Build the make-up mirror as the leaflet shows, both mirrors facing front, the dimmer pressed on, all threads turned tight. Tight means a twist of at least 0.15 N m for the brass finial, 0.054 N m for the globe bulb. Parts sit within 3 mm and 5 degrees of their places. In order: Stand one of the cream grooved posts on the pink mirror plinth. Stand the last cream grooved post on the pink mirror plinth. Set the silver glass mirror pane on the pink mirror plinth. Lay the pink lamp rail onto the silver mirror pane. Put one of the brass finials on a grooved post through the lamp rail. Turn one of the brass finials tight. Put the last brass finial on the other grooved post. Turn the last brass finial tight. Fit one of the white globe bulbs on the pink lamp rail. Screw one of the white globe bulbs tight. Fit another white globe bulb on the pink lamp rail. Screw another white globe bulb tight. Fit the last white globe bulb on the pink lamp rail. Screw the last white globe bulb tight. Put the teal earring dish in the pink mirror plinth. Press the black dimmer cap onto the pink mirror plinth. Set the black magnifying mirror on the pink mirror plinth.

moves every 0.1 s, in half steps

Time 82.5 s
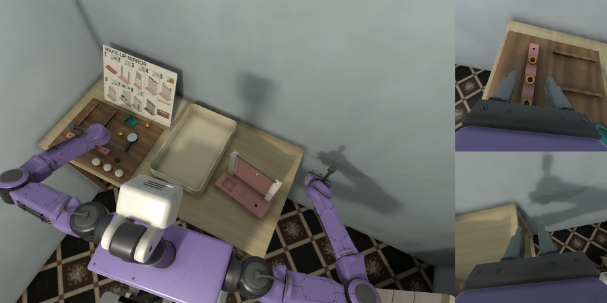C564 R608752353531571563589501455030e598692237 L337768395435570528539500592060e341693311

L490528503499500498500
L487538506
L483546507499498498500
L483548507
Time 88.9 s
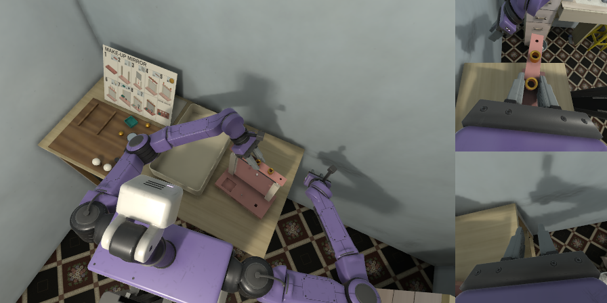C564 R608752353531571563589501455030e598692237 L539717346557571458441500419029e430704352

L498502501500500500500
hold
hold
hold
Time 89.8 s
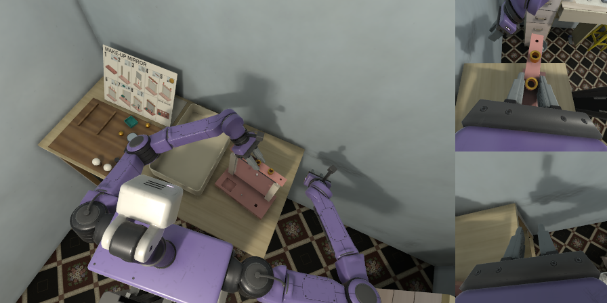C564 R608752353531571563589501455030e598692237 L539718346557571458441500419029e430705352

L500512500
L498512501
L498512501
L498512501
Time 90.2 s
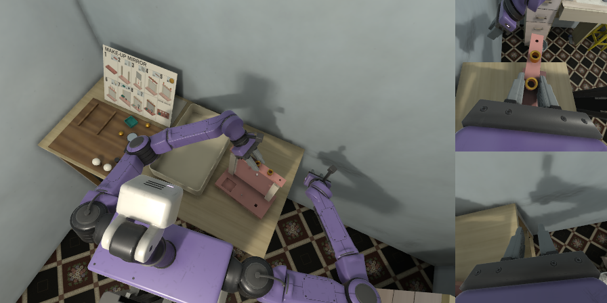C564 R608752353531571563589501455030e598692237 L539721346557571458441500419029e430706352

L500512500
L500512500
L500512500
L500512500
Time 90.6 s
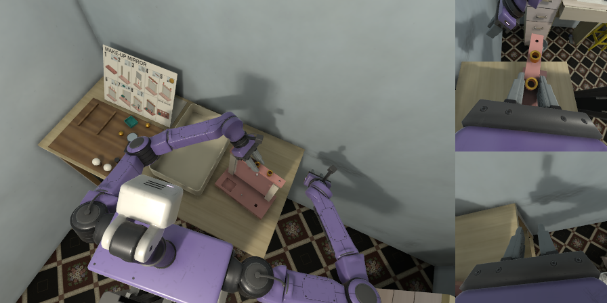C564 R608752353531571563589501455030e598692237 L539723346557571458441500419029e429707352

L498512501
L498512501
L497512499
L499512498
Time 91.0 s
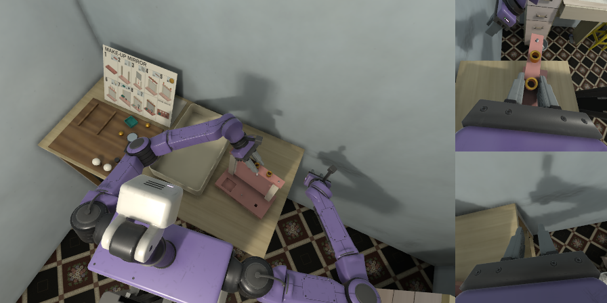C564 R608752353531571563589501455030e598692237 L539725346557571458441500419029e429708352

L499512498
L500510500
L500508500
hold
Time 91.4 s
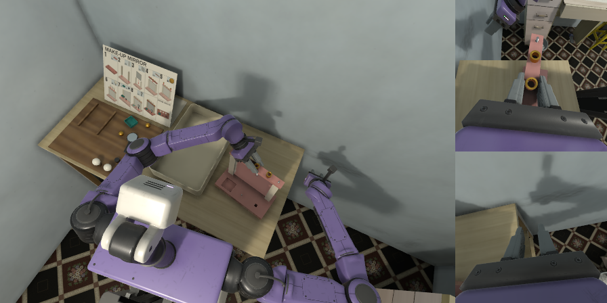C564 R608752353531571563589501455030e598692237 L539726346557571458441500419029e429709352

hold
L500500500
hold
hold
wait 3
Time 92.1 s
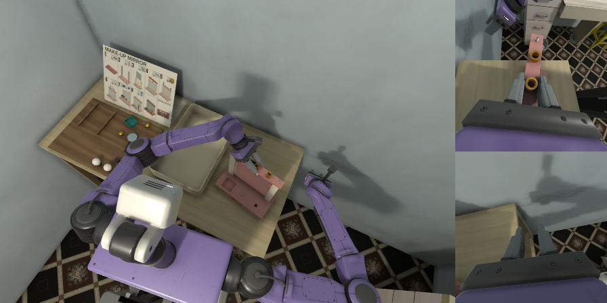C564 R608752353531571563589501455030e598692237 L539726346557571458441500419029e429709352

L500500500500500500519
hold
hold
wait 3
L498492501
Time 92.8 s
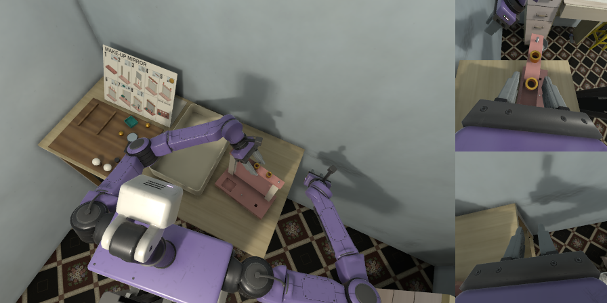C564 R608752353531571563589501455030e598692237 L539726346557571458441500419048e429709352

L496482501
L493462504500498500500
L487448506501494502503
L471432513502486506500
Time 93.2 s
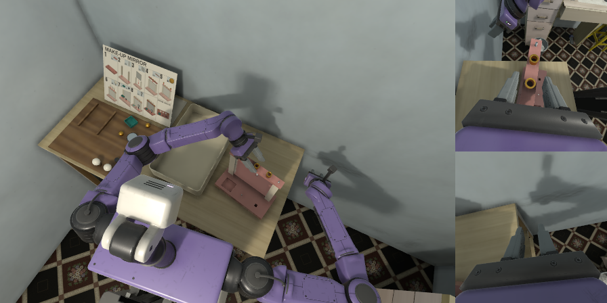C564 R608752353531571563589501455030e598692237 L538720347557571460443500418051e428706352

L450426522501478510504
L423428536500464515500
L399440546498454520500
L377458555494444523500
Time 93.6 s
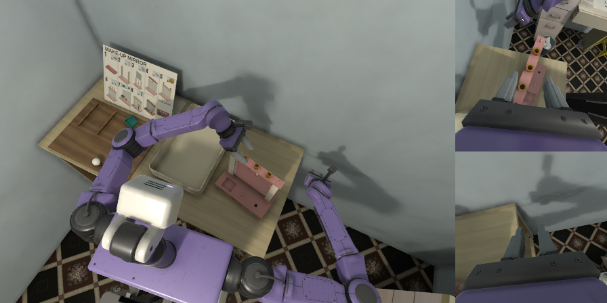C564 R608752353531571563589501455030e598692237 L524708354558576473462496407054e418699356

L363474559491440524500e389480507
L358490561486438523500e386494498
L356502561484436522500
L356514561483436520500
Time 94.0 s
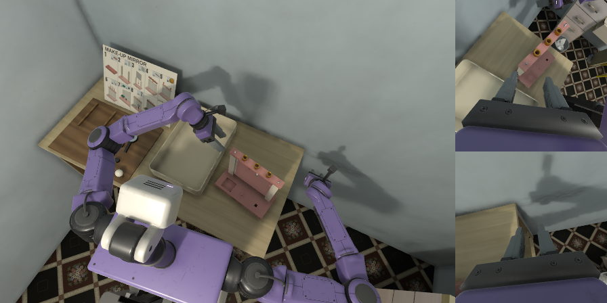C564 R608752353531571563589501455030e598692237 L500706364555582488501485401054e398698356

L356520561483434518500
L355526559482434516500
L355530559479434515500
L357534559479436515500
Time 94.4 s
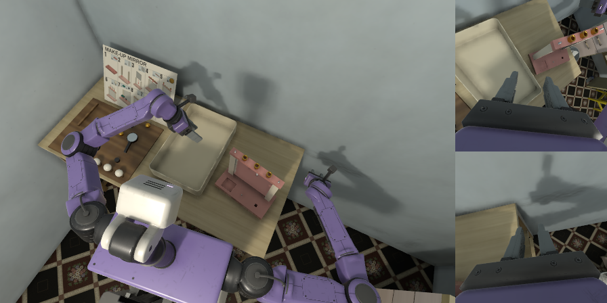C564 R608752353531571563589501455030e598692237 L474710375550586500541477412054e377697350

L357540559479436513500e408506445
L358544556481434512500
L358548556480434510500
L358550556480434510500e429486438
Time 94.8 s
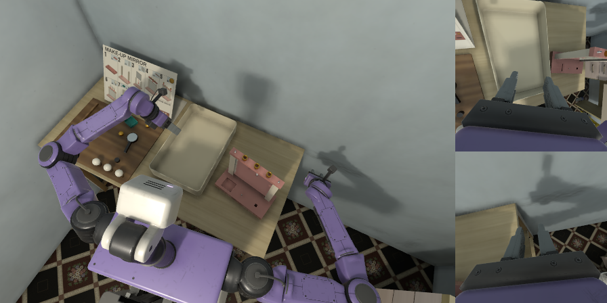C564 R608752353531571563589501455030e598692237 L450718385543590508573471438054e361698340

L358552556478434511500e438482442
L362556553480434510500
L363560553480434510500
L365564552480434510500
